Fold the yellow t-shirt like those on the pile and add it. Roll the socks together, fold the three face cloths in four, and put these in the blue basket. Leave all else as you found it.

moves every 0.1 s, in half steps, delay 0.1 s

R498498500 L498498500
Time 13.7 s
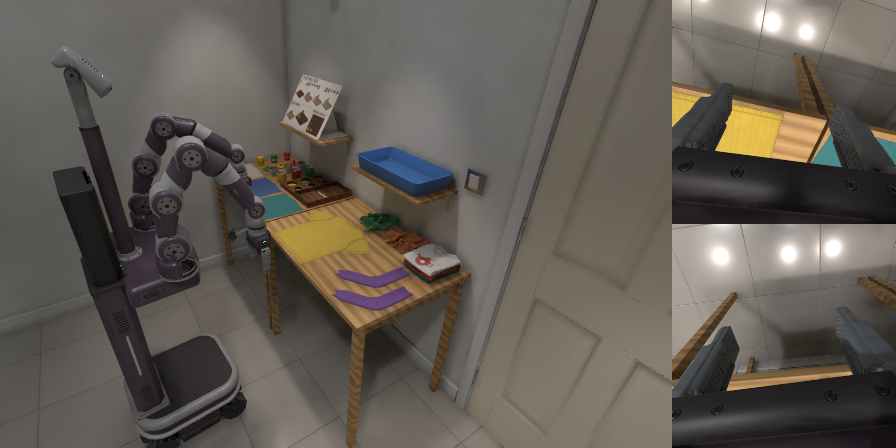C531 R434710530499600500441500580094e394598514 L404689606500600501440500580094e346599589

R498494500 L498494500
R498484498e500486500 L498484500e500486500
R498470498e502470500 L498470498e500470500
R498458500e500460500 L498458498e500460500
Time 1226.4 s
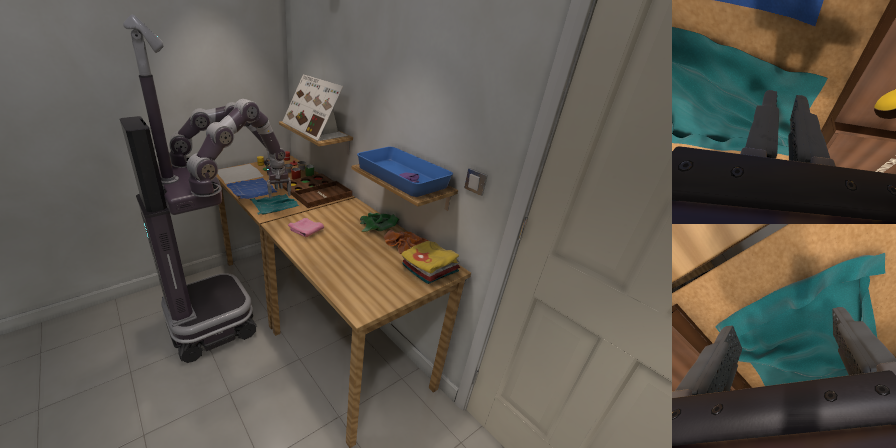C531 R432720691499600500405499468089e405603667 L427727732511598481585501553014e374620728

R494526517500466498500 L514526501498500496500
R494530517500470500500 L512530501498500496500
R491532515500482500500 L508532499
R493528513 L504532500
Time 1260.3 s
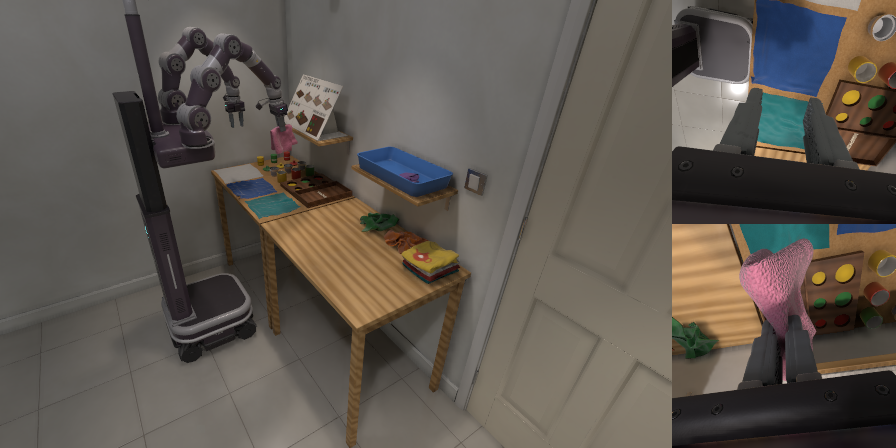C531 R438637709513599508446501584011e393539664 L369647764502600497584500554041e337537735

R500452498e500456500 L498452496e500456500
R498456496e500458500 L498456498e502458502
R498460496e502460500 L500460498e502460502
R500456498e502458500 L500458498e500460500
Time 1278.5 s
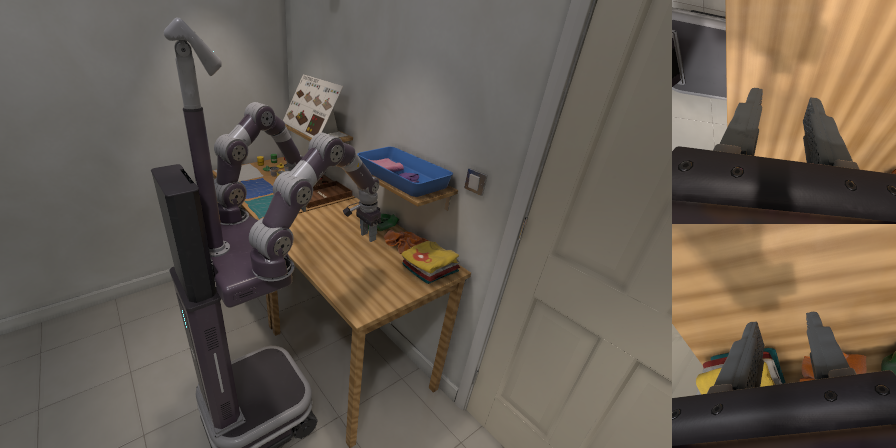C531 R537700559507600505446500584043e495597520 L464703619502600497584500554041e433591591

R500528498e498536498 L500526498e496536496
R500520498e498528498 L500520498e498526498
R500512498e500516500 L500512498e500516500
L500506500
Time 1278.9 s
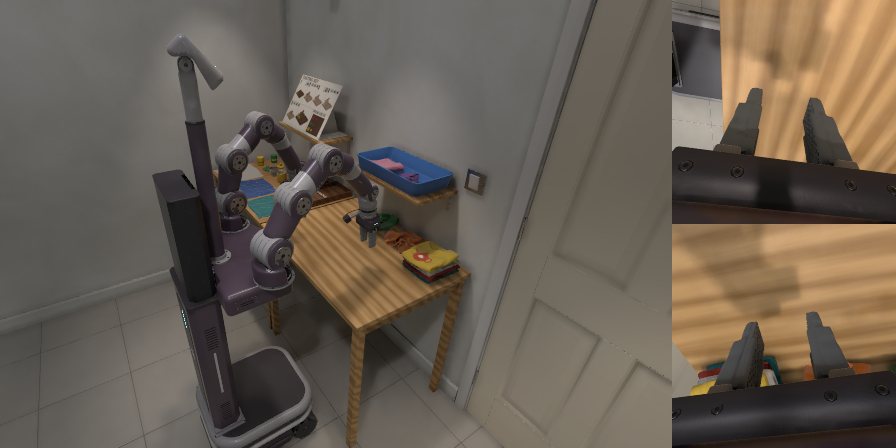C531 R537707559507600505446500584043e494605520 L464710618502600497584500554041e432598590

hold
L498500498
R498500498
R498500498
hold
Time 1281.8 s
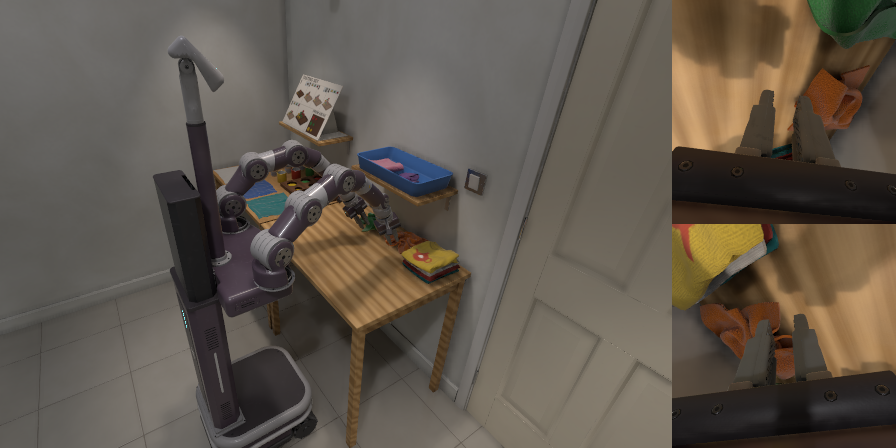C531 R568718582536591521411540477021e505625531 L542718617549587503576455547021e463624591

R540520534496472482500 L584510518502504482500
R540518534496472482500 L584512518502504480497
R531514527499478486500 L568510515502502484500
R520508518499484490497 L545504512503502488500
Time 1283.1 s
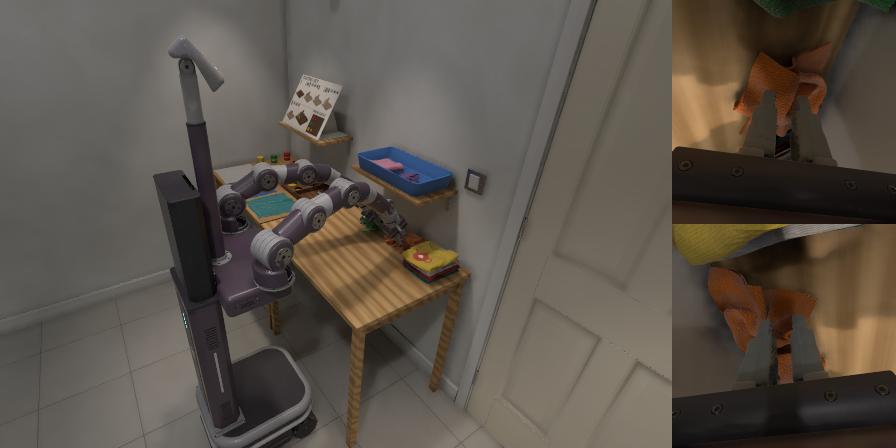C531 R579724592543586527427551454018e510639535 L565722622563578503569443544018e472645594

R515520511502500498500 L525520506
R513524511502500498500 L523526506502498498500
R513526511 L519528504502498496500
R509528507 L514528503
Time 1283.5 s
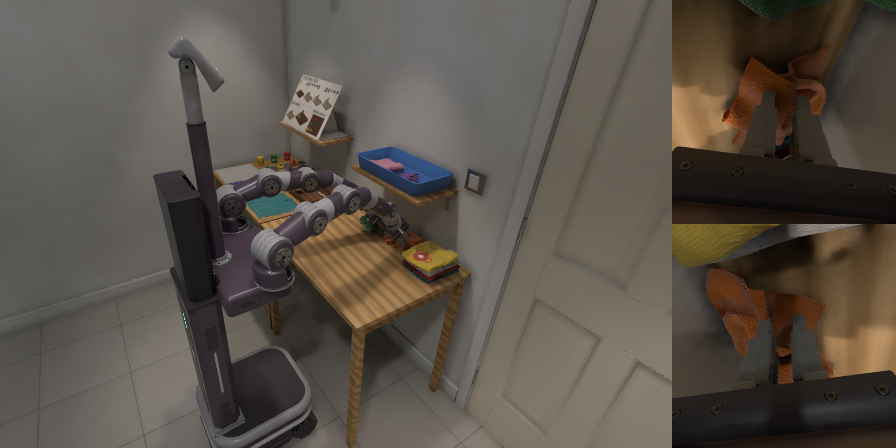C531 R582729595544585528428552454018e512647536 L570726624563578504569442544018e475655594

R507530505 L512528503
R505524506502500498500 L508524501
R500516504 L502516500
L498506498
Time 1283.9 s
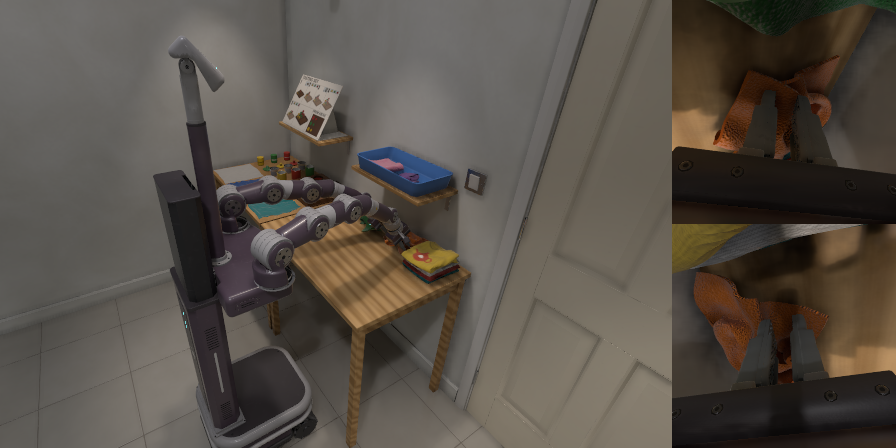C531 R585735596545585528428553455018e513656537 L573733624564577504568441544018e476666595

R498500498
hold
hold
hold
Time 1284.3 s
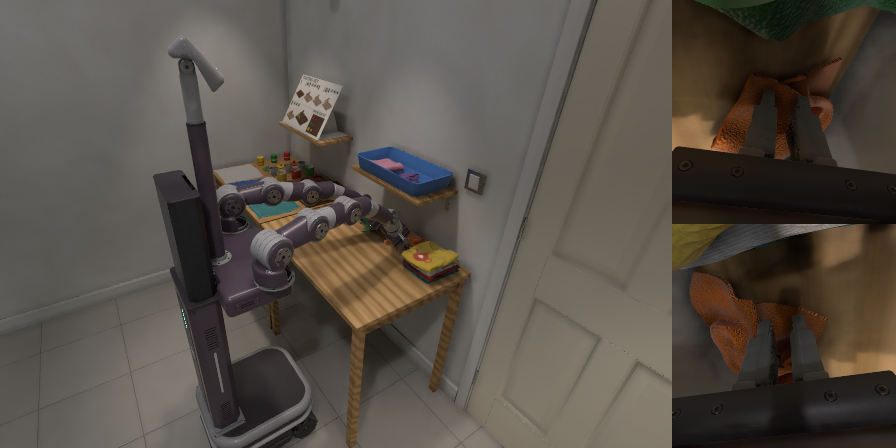C531 R585736597545585529429553455018e513657537 L573734625564577504568441544018e476667595

hold
R498498498
R498500498 L498500498
R500502500
hold
R500502500
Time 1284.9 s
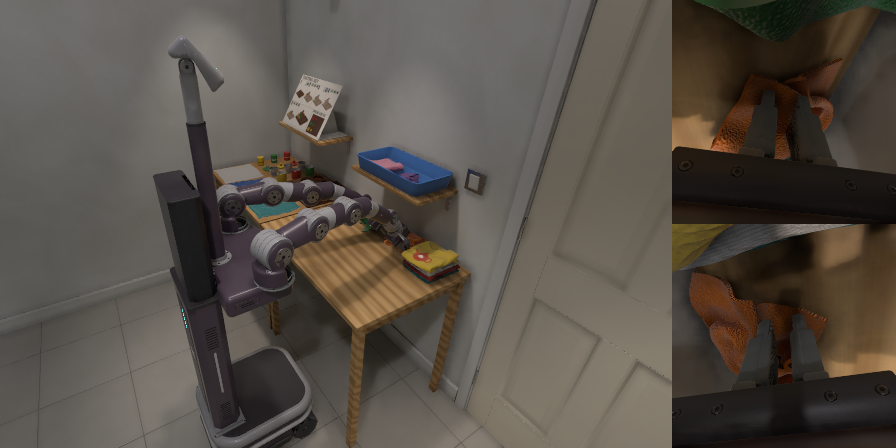C531 R585737597545585529429553455018e513658537 L573734625564577504568441544018e476668595

R498502498 L496500498
R493502495 L489500495500500502500
R485502489498500502500 L483502492500500504500
R474504484496500504500 L472504485499500506500
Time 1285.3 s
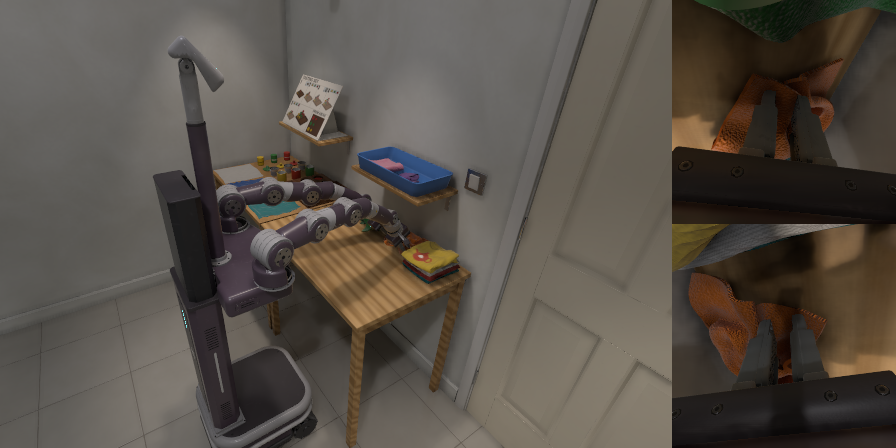C531 R585737597545584529429554455018e513658537 L573734624564577504568441544018e476666595

R468508479497500506500 L464508478499498508500
R465512475495500507500 L459512476499498510500
R465516473495500507500 L459516476499498512500
R465518473495500509500 L459520476499498514500
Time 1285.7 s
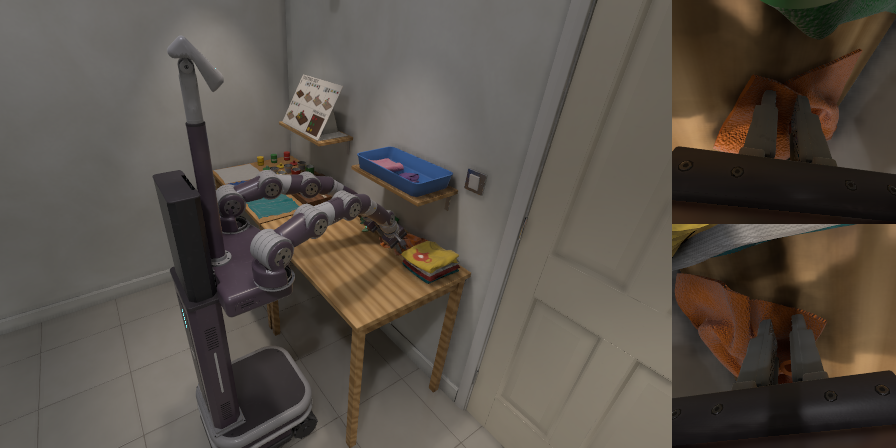C531 R579737593542586527427550454017e512651537 L567734621560580505570444545017e475657593

R463520472493500509503 L455522476499498514500
R463524472493500511503 L453526475498498516500
R463526470493500511500 L451528475498498516500
R463528468493500511500 L449530475498498518500
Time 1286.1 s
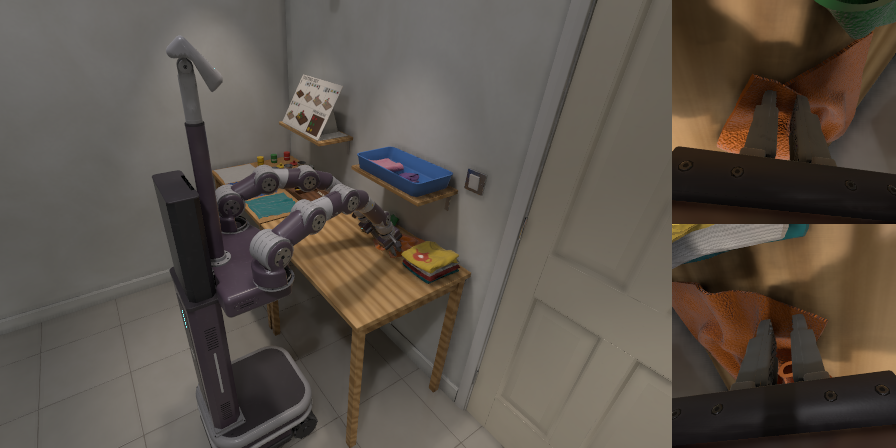C531 R573738589539588526425547453018e510645536 L559735617555584506573449547016e474649591

R463528468493498513500 L447532475498498518500
R460528466491498513500 L447534475498498518500
R460530464491500513500 L445534475498498518500
R460530464491500513500 L441534476498498518500
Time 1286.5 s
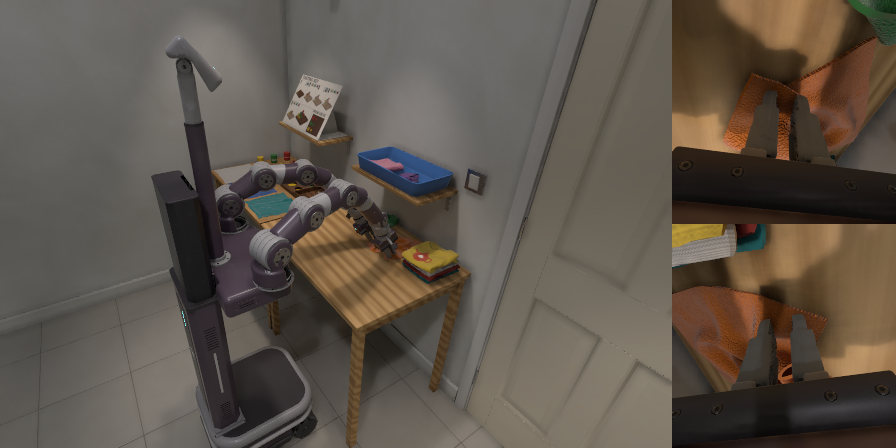C531 R566738584534591524423542451018e509639535 L551735613548588507575455548016e473642589

R458528462491500513500 L440536478496500519500
R458528460491500513500 L440536478496500519500
R460528460493500513500 L440534480498498518500
R460528460493500513500 L438534480498498518500
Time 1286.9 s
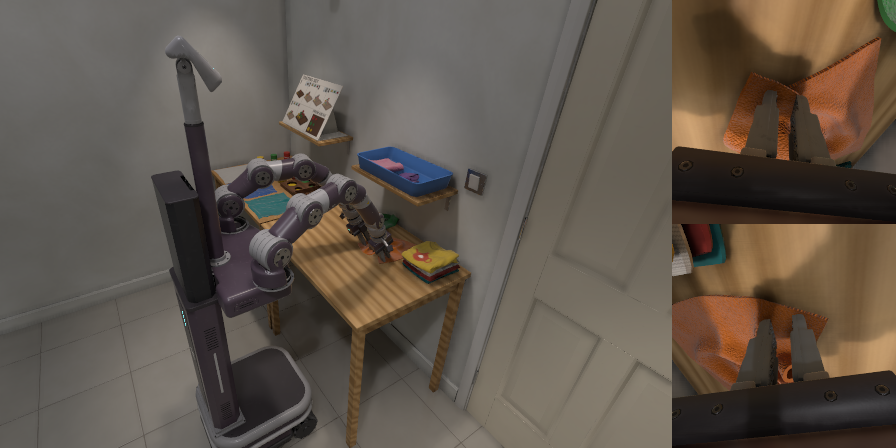C531 R559738578529593521421535450018e508634533 L541736609541591507578461550016e471636587

R460528458491500511500 L438534480496500519500
R459526456491500511500 L438532482496500519500
R459526456493500513500 L436530482498500518500
R459524456493500513500 L436530484498500518500
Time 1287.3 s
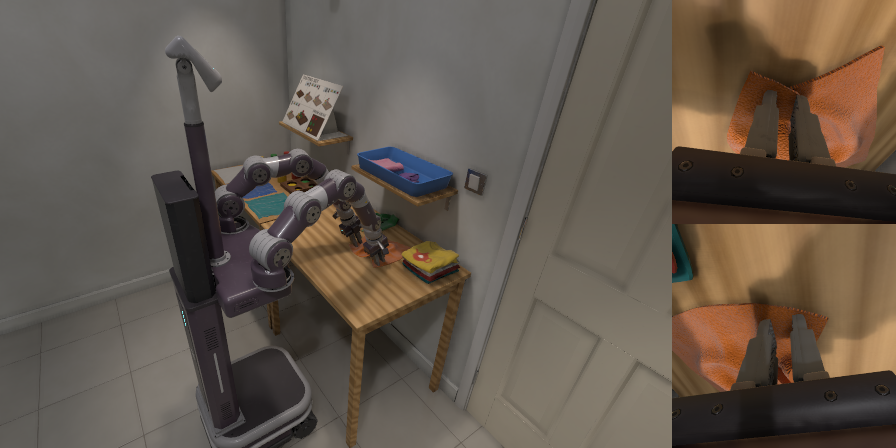C531 R552738570524595518419530449018e507629531 L531736606533594507580468551016e469631586

R461524456493500511500 L440528486498498516500
R468522463493500509500 L449526489499498514500
R477520472495500509500 L461524492499500512500
R486520483 L475522494
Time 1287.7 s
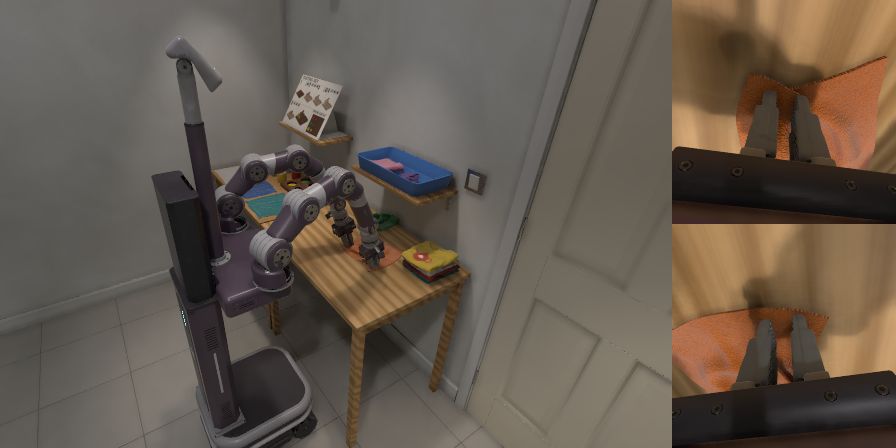C531 R546739563518597516418524448019e506626528 L521737604526596507581474552017e466627585

hold
hold
R491510491494500505503 L487514495499500508504
R489500489493500507510 L483504496499500510512
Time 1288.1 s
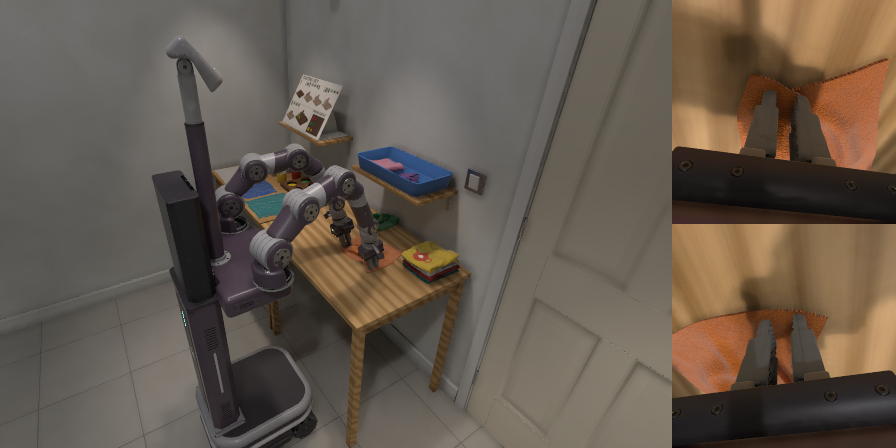C531 R545739562517597515418522448019e506625528 L519737603524597506582476552017e466626585

R489488491493500511500 L483494496497500514500
R487476491493500513510 L482484498496500519509
R485470491491500513500 L478478500494500519500
R481476490491500513503 L476480502494500517504
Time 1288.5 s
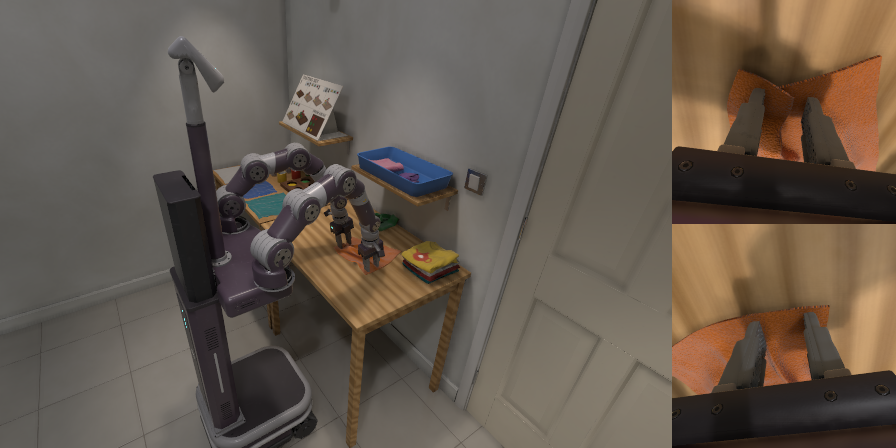C531 R543736560509599510416513447038e505623527 L516735603514599503584486553037e466625585

R485486491493500511500 L480488502495500513500
R489494493 L486496503497500508500
R494500497498500502500 L492500503
R496500498 L496500500500500502500
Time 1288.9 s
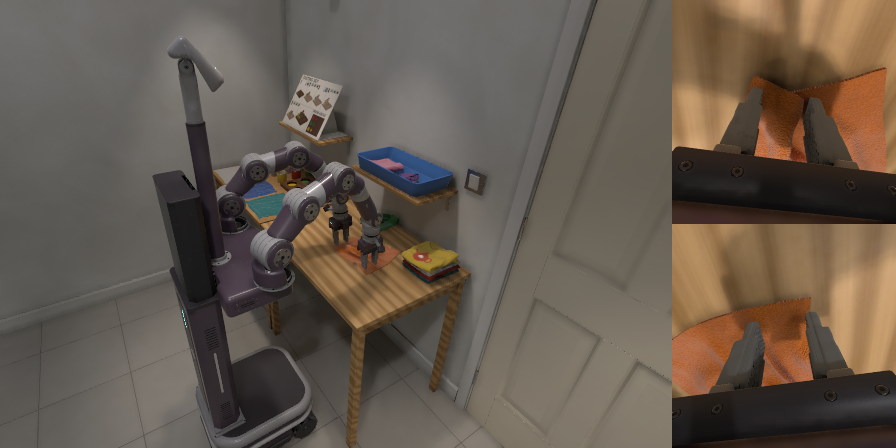C531 R540733558502600505416505447041e505621526 L512732603505600500584496553041e465624586

hold
hold
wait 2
R500500500
hold
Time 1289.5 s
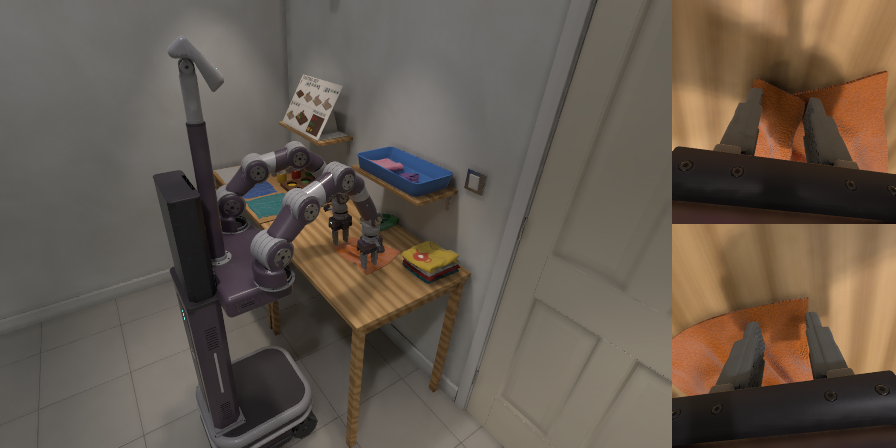C531 R539733558502600505416504446041e505621527 L512732603504600500584497553041e466624586

hold
hold
R498500498 L490498497500502500500
R496500496 L479498494500506502500
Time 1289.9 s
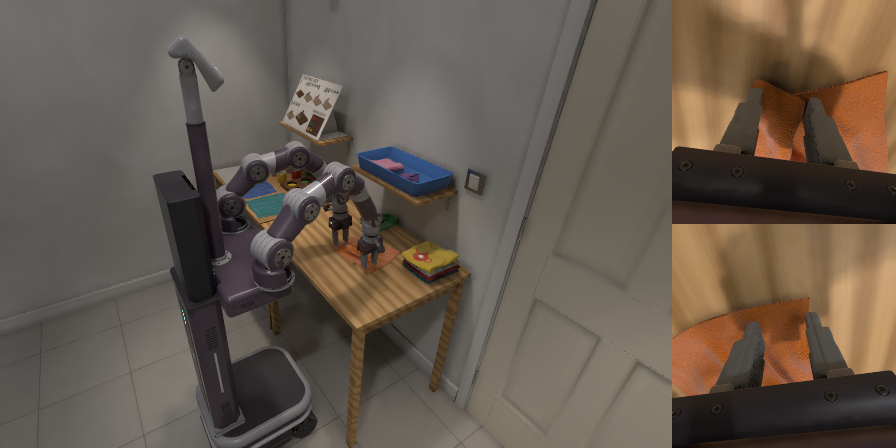C531 R540733558502600505416504446041e505621527 L512732603504600500585497553041e466624586

R493502495500502500500 L469498491503508506500
R493504495 L461500490503510508500
R493506495502504500500 L461502490503512508500
R493508495 L467504491501514508500
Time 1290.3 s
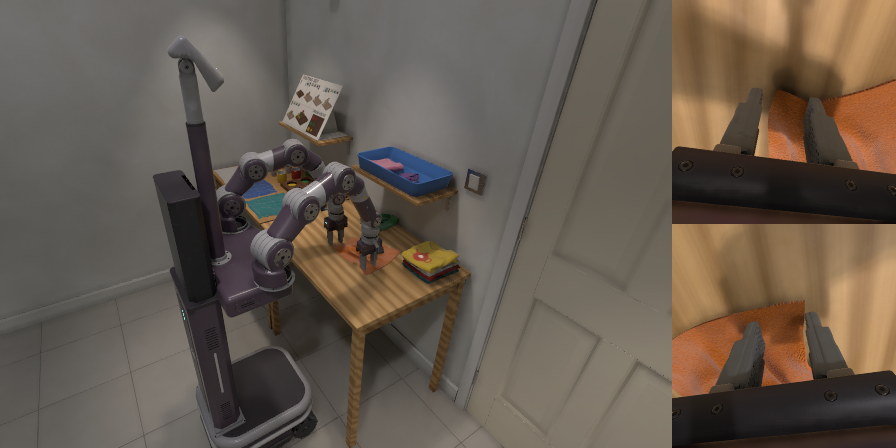C531 R539734557502600505415504448041e505621527 L505732602500600501588500548041e464622585

R493512495 L475508494501512506500
R494518497502502498500 L481516496500510504500
R496518498 L488520497500508502500
R496514498500500500500 L494520499500506502500
